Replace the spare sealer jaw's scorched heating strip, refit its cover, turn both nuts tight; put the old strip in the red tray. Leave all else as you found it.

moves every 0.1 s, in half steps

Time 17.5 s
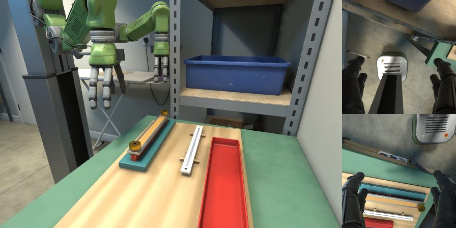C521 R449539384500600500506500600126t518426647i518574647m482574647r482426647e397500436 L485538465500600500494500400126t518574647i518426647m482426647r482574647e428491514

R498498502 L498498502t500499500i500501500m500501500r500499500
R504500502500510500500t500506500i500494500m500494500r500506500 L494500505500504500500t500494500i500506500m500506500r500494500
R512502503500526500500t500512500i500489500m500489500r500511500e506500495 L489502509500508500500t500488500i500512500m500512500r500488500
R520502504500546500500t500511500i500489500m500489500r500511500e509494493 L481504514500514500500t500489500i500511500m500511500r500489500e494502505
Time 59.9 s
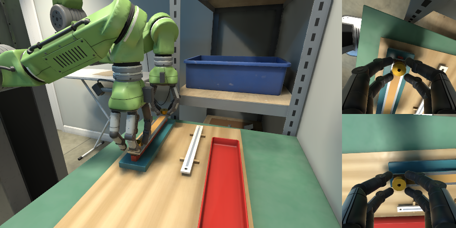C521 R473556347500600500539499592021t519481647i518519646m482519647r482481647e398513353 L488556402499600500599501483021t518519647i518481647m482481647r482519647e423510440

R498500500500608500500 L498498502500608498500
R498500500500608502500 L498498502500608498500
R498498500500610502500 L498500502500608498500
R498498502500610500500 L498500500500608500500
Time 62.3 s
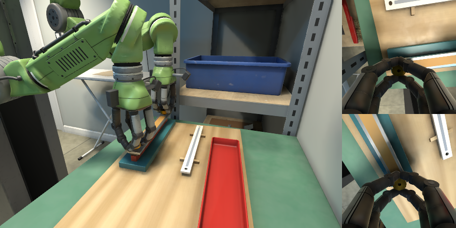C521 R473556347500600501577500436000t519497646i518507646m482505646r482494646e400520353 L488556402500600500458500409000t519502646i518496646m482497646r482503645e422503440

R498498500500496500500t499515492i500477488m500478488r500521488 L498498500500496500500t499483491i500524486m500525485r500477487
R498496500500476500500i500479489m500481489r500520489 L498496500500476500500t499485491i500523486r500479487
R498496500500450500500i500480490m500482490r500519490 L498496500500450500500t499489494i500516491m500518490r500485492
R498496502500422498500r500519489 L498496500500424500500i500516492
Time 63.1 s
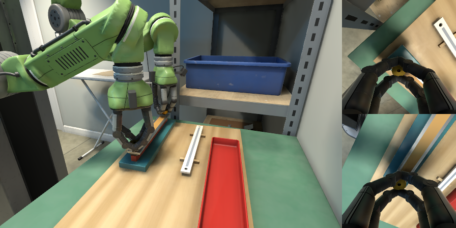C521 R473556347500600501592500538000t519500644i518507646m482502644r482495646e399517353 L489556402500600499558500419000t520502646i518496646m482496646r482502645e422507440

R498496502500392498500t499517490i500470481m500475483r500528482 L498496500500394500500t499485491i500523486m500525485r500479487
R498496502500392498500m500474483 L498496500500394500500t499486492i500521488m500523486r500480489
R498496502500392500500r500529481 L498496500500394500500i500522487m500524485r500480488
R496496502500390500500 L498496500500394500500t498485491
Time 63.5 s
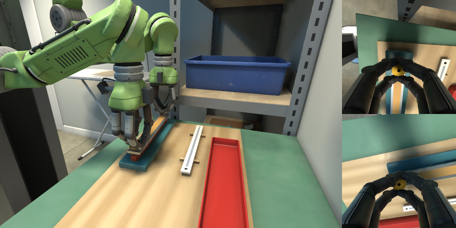C521 R473556347500600500535500594000t520501644i518507646m482501644r482495646e399514353 L489556402500600499599500486000t520502646i518496646m482496646r482502645e423510440

R496496502500390498500 L498496500500394500500
R496496502500392498500 L498496500500394500500t498484491i500523486m500525485r500479487
R496496502500392500500 L498496500500394500500t499483490i500524485m500526483r500478486
R496498500500392500500i500469480 L498496500500394500500r500477486
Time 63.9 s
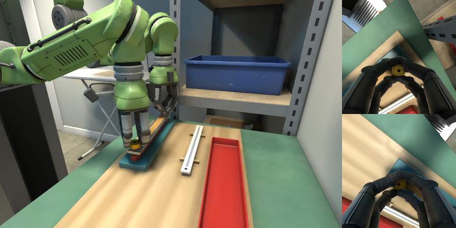C521 R473555347500600500454499589000t520501644i518507647m482501644r482494646e398512353 L489556402500600500579500562000t520502646i518496646m482496646r482502645e423512439

R496498500500392498500 L498496500500394500500i500525485m500527483
R496496500500392498500r500531480 L498496500500394500500
R496496500500390500500e496468500 L498496500500394500500e504506498
R498498500500390500500t499516490 L498496500500394500500t498483490m500526483
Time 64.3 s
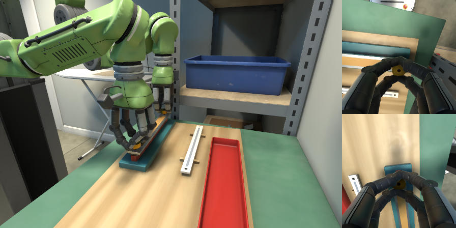C521 R473555347499600501404499526000t520501644i518508647m482500644r482493647e397507353 L489556402500600500510500600000t520502646i518496646m482496646r482502645e424515439

R498498500500392498500 L498496500500394500500i500524485
R496498500500392498500 L498496500498392500500i500525485
R498498500500392498500 L498496500498394500500t498482489i500525484m500527482
R498498500500390500500 L498496500500394500500i500526484r500476485
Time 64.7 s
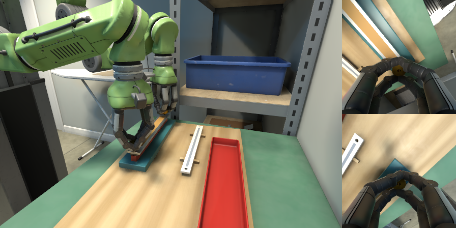C521 R473555347500600500415500447000t520502643i518509647m482500643r482493647e396503353 L489556403500600499435501576000t520503646i518496646m482497646r482502645e424516439

R498498500500390500500i500467479 L498496500500394500500m500528482
R498496500500390498500 L498494500500394500500t499481489
R498494500500396498500 L498492500500398500500i500527483
R498494500500414500500 L498492500500414500500i500526484
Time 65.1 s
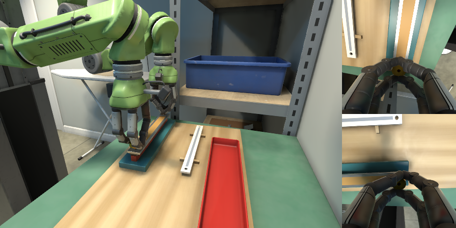C521 R473555347500600500479500402000t520502643i518510648m482499643r482493647e396500353 L489555402500600500400501508000t520502646i518496646m482497646r482502645e425518439

R498496500500434500500 L498492500500436500500t498483490i500524485m500526483r500477486
R498496500500464500500 L498498500500464500500m500526484r500478487
R498498500500488500500 L498498500
Rt498510494i500473484m500483490r500526485 Lt499485492i500522488m500524486r500480489
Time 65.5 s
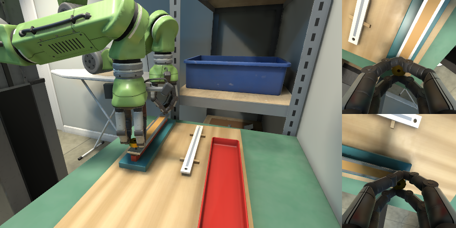C521 R473554347500600500502500400000t520502643i518510648m482499643r482491648e396498353 L489554402500600500401500485000t520502646i518495646m482497646r482502645e425518438

Rt498510495i500474485m500484491r500525486 Lt499489494i500517491m500519490r500485492
hold
R498494502 L498496502i500516491m500518490r500486492
R498490502 L498492502
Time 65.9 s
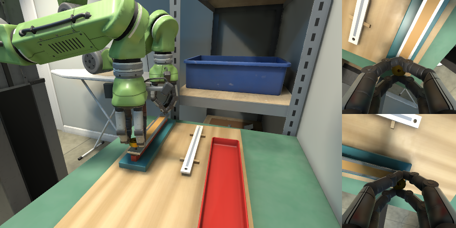C521 R473554347500600500502500400000t520501644i518510648m482500643r482492648e396498353 L489554402500600500401500485000t520502645i518495646m482497646r482503645e425518438

R498486500 L498486500i500517491r500485492
R498484500 L498482500500502500500t498488494i500518490m500519489r500483491
R498482498 L500480498500508500500i500519490m500520489
R495480494500502500500 L503480492500520500500i500518490m500519489
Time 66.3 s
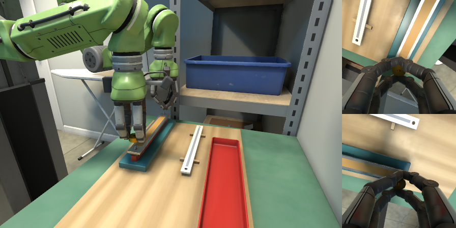C521 R473550347500600500502500400000t520501644i518510648m482499643r482492647e396497353 L489550402500600500400500490000t520502646i518495646m482497646r482503645e426516438

R494484482500506500500r500525486 L506486479500542500500t499489494i500517491m500518490r500485492
R493490469500508500500 L511492471500564500500t499490495i500516492m500517491
R492496455500510500500 L516496460500584500500t499489494i500518491m500518490r500484492
R489500445500514500500 L519496452500600500500t498487493i500520489m500521488r500482490
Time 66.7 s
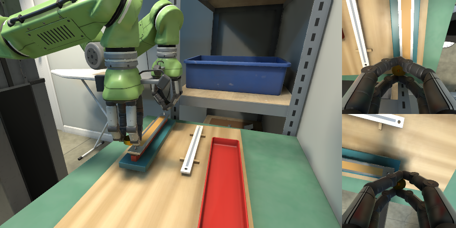C521 R471549339500600500495500400000t520501644i518510648m482499643r482493647e396496352 L492549394500600500410500543000t520502646i518495646m482497646r482503645e430513434

R488500437500516500500 L519498450500608500500t498486492i500522488m500522487r500480489
R488504435500516500500 L519498450498608500500i500522487m500523486r500479488
R489518445498512500500 L521496450498610498500
R490536461498510500500 L519498450498610498500i500523487
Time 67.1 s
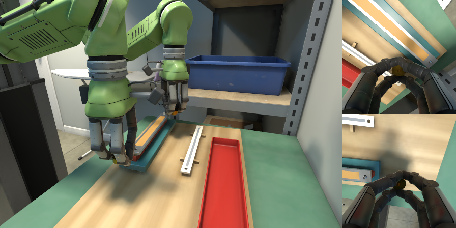C521 R469552326500600501484501401000t520501644i518510648m482500643r482493647e396497350 L497549383500600500472500596000t520502646i518495646m482497646r482503645e436508427

R494544480 L519510452498604498500t499485492
R497546494t499513493i500470483m500481489r500527484 L518526458500594498500
R498542500t499515491i500468480m500479486r500530481 L510548475500560500500t499486492
R498538504t498516489i500465477m500476484r500533478 L501562492498524500500t498487492i500521488m500522487r500481489
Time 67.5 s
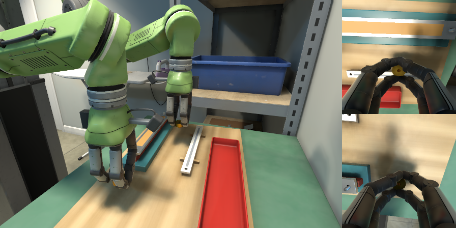C521 R469562324500600500483500402000t520502644i518510648m482500643r482491648e396501350 L501557375499600501528500596000t520501645i518495646m482497646r482503645e440505422

R498528504t498514492i500468481m500479488r500530482 L498560500498506498500
R498522502t498510495i500473486m500484492r500526486 L498550504t498486492i500523487m500523486r500479488
R498516502i500473485 L496536504t498484490i500526484m500526483r500476485
R498510502m500484491 L498522502
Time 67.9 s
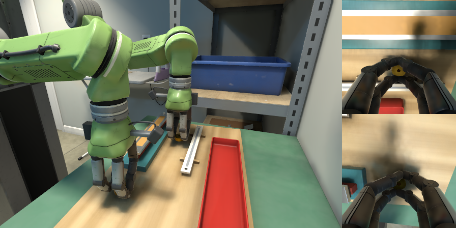C521 R469567324500600500483500402000t520502644i518510648m482500644r482492648e396503350 L500567375500600500529500596000t520501645i518495646m482497646r482503645e439507422

R498504502 L498510502t499488494i500520489m500520488r500483491
Lt499487493i500522488m500522487r500481490
Rt499513493i500470483m500481489r500528483 Lt499486492i500523487m500523486r500480488
Rt499515491i500467480m500478486r500530481 Lt498489494i500519490m500519489r500483491
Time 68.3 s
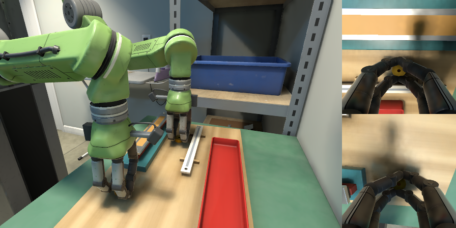C521 R469568324500600500483500402000t520502644i518510648m482500643r482492648e396503350 L501568375500600500529500596000t520501645i518495646m482497646r482503645e439507422

Rt499516490i500465477m500476484r500533478 Lt498503500i500496500m500498499r500504500
Li500495500m500495500r500505500
Rt498514492i500468480m500479487r500530481 Lt498504500i500494500m500494500r500506500
Rt498515491i500466479m500477486r500533479 Lt497505499i500494499m500494499r500506499
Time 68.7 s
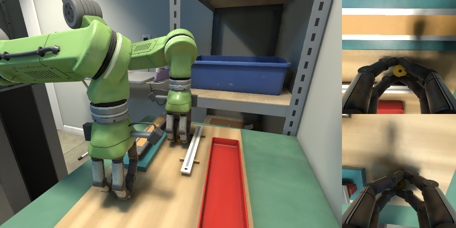C521 R469568324500600500483500402000t520502643i518510648m482499643r482491648e396503350 L501568375500600500529500596000t519505645i518490646m482493646r482508645e439508422

Rt498510495i500473485m500484491r500526485 Li500493500m500496499r500506499
Lt497502499i500491502m500501499r500506500
Rt499511494i500471484m500483490r500528484 Lt498500500i500490502m500504499r500508501
Rt499514492i500469481m500480488r500531481
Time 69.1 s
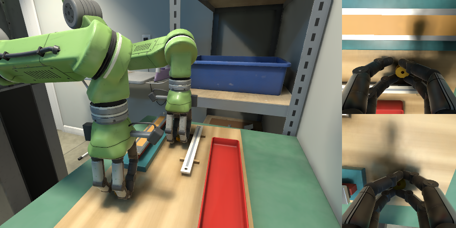C521 R469568324500600500483500402000t520502644i518510648m482499643r482491648e396503350 L501568375500600500529500596009t517505643i518481647m482494644r482518645e439508422

Rt499510494i500473485m500484491r500526485 Lt502498502m500503500r500506502
Lt504498502i500496500r500508502
Lt505496502i500498500r500509502
Lt502499501i500499500r500503501
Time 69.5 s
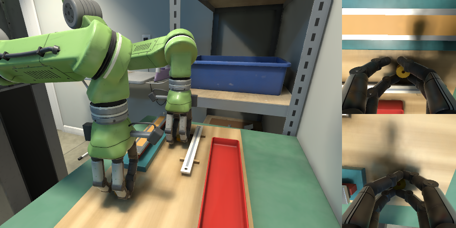C521 R469568324500600500483500402000t520502644i518510648m482499643r482491648e396503350 L501568375500600500529500596010t521502646i518477647m482495644r482526647e439508422

Lt499501500i500501500r500498500
Rt499494501i500494496m500504501r500506496 Lt497502499r500494499
Ri500505499m500505501r500495499 Lr500492498
Rr500494499 Lr500496499
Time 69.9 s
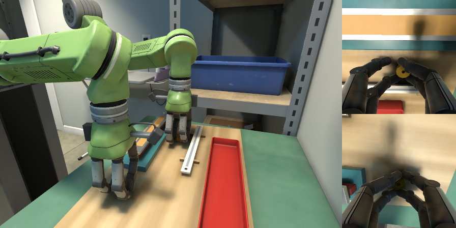C521 R469568324500600500483500402000t520498644i518512647m482502643r482491646e396503350 L501568375500600500529500596010t519504645i518478647m482495644r482521646e439508422

Rt498495502i500506499m500505501r500494499 Lr500501500
Rt497495502i500506499m500506502r500495499 Lr500503501
Rt496495502i500507499m500506502r500493500 Lr500505501
Rt496498501i500506500m500503502r500491501 Lr500502500
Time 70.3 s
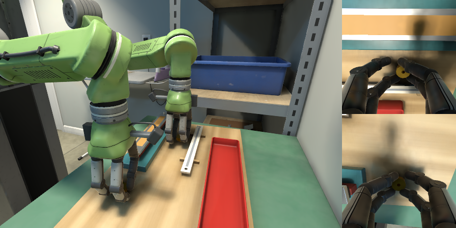C521 R469568324500600500483500402012t517492646i518520646m482509645r482483646e396503350 L501568375500600500529500596010t518504645i518478647m482495644r482524647e439508422

Rt498502500m500499501r500493501
Rt501507498m500493499 Lr500499500
hold
hold
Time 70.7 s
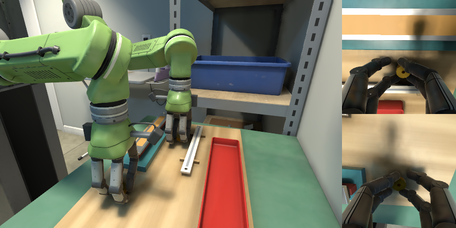C521 R469568324500600500483500402010t518496645i518522646m482506646r482478646e396503350 L501568375500600500529500596010t518504645i518478647m482495644r482523647e439508422

hold
Rt501500499m500498498 Lt500511502i500506500m500489502r500492500
Rt500499500m500500499 Lt500517502i500501500m500483502r500498500
Rm500502500 Lt500520501i500494500m500480502r500505500
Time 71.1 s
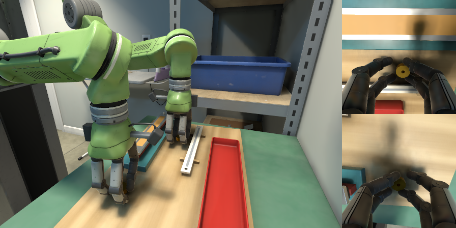C521 R469568324500600500483500402010t519495645i518522646m482506645r482478646e396503350 L501568375500600500529500596021t518517647i518480647m482484646r482520647e439508422

Rt499499500i500502500m500503501r500498500 Lt500518500i500488500m500482501r500513500
Rt499498500i500503500m500503501r500497500 Lt500511500r500510500
Rt499497500i500503500m500503500r500497500 Lt500505500
Rt500492500i500506500m500508500r500494500
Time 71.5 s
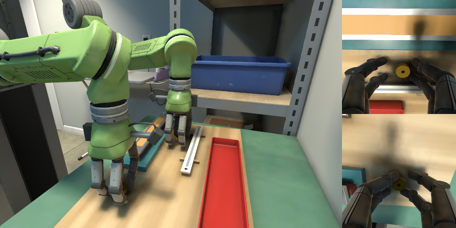C521 R469568324500600500483500402017t518492645i518525647m482510646r482475646e396503350 L501568375500600500529500596046t518531647i518469647m482470647r482531647e439508422

Rt500480501i500511500m500518500r500489500
Rt500476500i500511500m500521500r500488500
Rt500487501i500507500m500513501r500493500
Rt500497500i500501500m500505500r500499500
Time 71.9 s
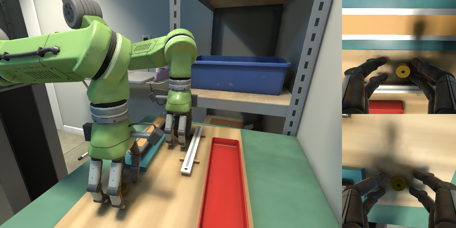C521 R469568324500600500483500402048t518471646i518535647m482529646r482464646e396503350 L501568375500600500529500596046t518531647i518469647m482469647r482531647e439508422

Ri500498500r500502500
Ri500496500m500499500r500504500
Ri500496500r500504500
Ri500495500r500505500
Ri500496500r500505500
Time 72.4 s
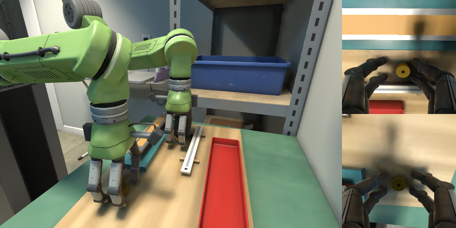C521 R469568324500600500483500402043t518471646i518531647m482528646r482468647e396503350 L501568375500600500529500596046t518531647i518469647m482469647r482531647e439508422

hold
hold
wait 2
R498496502 L498496502
R498492502 L498492502
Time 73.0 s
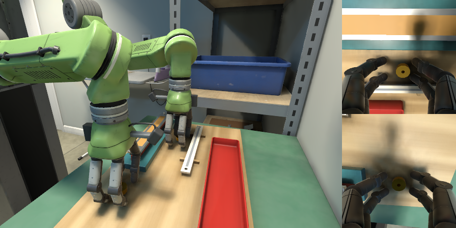C521 R469568324500600500483500402041t518472646i518529647m482528646r482472647e396503350 L501568375500600500529500596046t518531647i518469647m482469647r482531647e439508422

R498488500 L498488502
R498482500500504500500 L498478502
R498476502500512500500 L498466500
R498474502500530500500 L498450500
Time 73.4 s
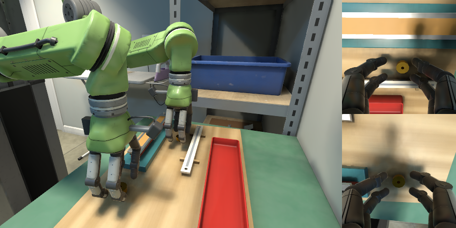C521 R469564324500600500478500402041t518472646i518529647m482528646r482472647e396502350 L501563375500600500529500596046t518531647i518469647m482469647r482531647e439507422

R498476502500550500500 L496440504500506500500
R498476502500566500500 L485442511500534500500
R498476502500578502500 L473452517500566500500
R498476502500586502500 L466472521500586500500
